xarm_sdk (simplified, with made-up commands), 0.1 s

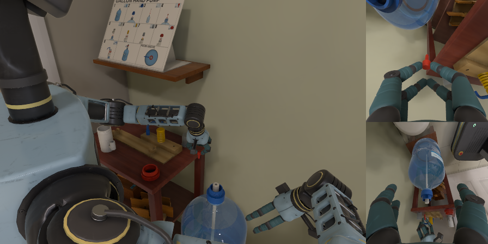R 545 -129 894, -2 54 -84, -100 -3 0, 112, tips 19 -66 131, 19 66 131, -19 66 131, -19 -66 131. L 561 241 911, 34 31 -89, -67 74 0, 12, tips 19 12 131, 19 -15 131, -19 -6 128, -19 6 128. Base. Camera 79 -408 1453, 47 75 -46, 85 -53 -1
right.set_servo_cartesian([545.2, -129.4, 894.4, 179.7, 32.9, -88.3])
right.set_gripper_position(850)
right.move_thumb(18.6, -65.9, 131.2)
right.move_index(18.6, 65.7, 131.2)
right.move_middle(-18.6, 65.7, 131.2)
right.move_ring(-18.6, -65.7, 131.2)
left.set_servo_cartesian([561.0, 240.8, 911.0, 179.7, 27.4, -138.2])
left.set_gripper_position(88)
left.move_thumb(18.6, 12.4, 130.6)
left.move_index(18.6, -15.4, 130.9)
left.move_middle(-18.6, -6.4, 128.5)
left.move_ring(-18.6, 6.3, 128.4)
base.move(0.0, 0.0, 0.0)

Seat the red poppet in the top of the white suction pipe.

right.set_servo_cartesian([545.0, -129.4, 894.4, 179.7, 32.9, -88.3])
left.set_servo_cartesian([560.2, 160.9, 900.0, 180.2, 27.0, -161.0])
left.set_gripper_position(0)
left.move_thumb(18.6, 4.3, 127.3)
left.move_index(17.6, -1.1, 125.0)
left.move_middle(-18.6, 0.7, 125.0)
left.move_ring(-18.6, -0.7, 124.9)
